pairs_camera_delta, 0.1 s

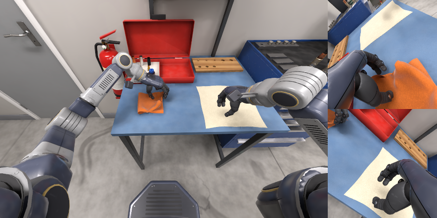R 242 -1 482, 0 62 78, -12 -78 62, 35, tips 15 22 124, 24 72 125, 6 72 126, -10 40 66, -21 39 59. L -28 -66 633, 14 61 78, -99 12 8, 46, tips 15 -16 124, 24 -77 126, 6 -77 125, -10 -40 66, -21 -39 60. Base. Head 0 52. Camera 1339, 0 -61 -79

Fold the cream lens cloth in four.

R: position x=+0 y=+0 z=+0 thumb thumb_x=+0 thumb_y=+1 thumb_z=+0 index index_x=+0 index_y=+0 index_z=+0 middle middle_x=+0 middle_y=+0 middle_z=+0 ring ring_x=+0 ring_y=+0 ring_z=+0 little little_x=+0 little_y=+0 little_z=+0 | L: position x=+7 y=-1 z=+0 rotation rx=+0.1 ry=-0.1 rz=+0.0 thumb thumb_x=+0 thumb_y=+0 thumb_z=+0 index index_x=+0 index_y=+0 index_z=+0 middle middle_x=+0 middle_y=-1 middle_z=+0 ring ring_x=+0 ring_y=+0 ring_z=-1 little little_x=+0 little_y=+0 little_z=+0 | base forward=+0 left=+0 turn_left=+0.0
